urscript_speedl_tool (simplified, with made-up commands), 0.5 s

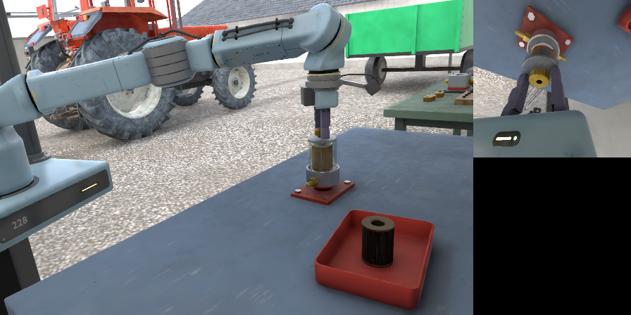R 162 187 720, -1 100 0, 4 0 -100, 37. Base. Camera 324, -3 30 95, 100 9 0

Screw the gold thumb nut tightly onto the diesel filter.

speedl(in_tool([0.030, -0.018, 0.001, 0.00, 0.01, -2.14]), a=5)
rq_move(123)
set_base([0.000, 0.000, 0.000])
